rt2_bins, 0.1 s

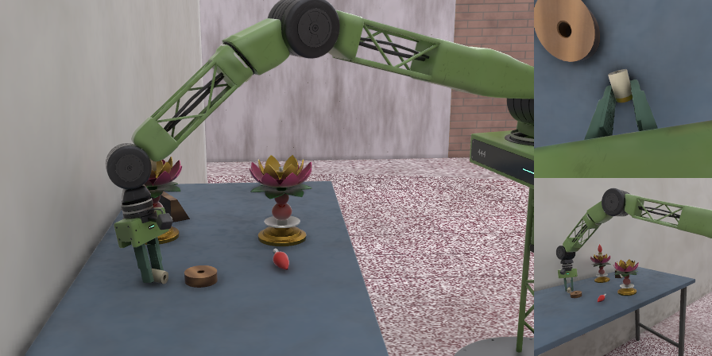R 1065 155 763, -14 13 -98, 68 74 0, 25. Base. Camera 1171 1495 1333, -24 -93 -26, -97 26 -2

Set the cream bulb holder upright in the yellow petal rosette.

0 128 128 130 127 128 128 207 128 128 128
